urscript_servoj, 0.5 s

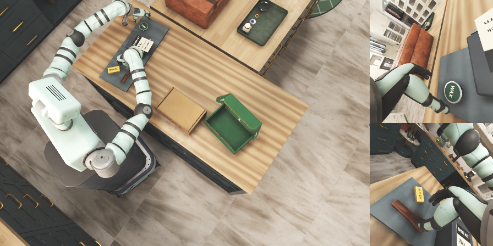R joints 85 -3 -46 58 111 -93 -13, 427 216 116, -2 -1 -100, -33 95 -1, 49, tips 13 8 105, 18 70 105, 4 70 105. L joints 69 57 -46 51 94 -65 -3, 686 419 97, 7 19 -98, -93 37 0, 76, tips 13 5 104, 18 -84 105, 3 -84 105. Torso joints 256. Base. Camera 284 -591 1444, 14 24 -96, 78 -62 -4
servoj([1.4809, -0.0454, -0.8111, 1.0060, 1.9410, -1.6265, -0.2321]) # right
rq_move(99) # right
set_thumb([0.013, 0.008, 0.105]) # right
set_index([0.018, 0.070, 0.105]) # right
set_middle([0.004, 0.070, 0.105]) # right
servoj([1.2064, 0.9979, -0.8085, 0.8926, 1.6433, -1.1374, -0.0590]) # left
rq_move(14) # left
set_thumb([0.013, 0.005, 0.104]) # left
set_index([0.018, -0.084, 0.105]) # left
set_middle([0.003, -0.084, 0.105]) # left
set_torso([0.256])
set_base([0.000, 0.000, 0.0000])

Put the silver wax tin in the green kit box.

servoj([1.5003, -0.0694, -0.9710, 0.8660, 1.9839, -1.4217, -0.4192]) # right
set_index([0.018, 0.071, 0.105]) # right
servoj([1.1688, 0.9730, -0.8043, 0.8573, 1.6301, -1.0741, -0.1216]) # left
rq_move(13) # left
set_base([0.000, 0.000, 0.0001])
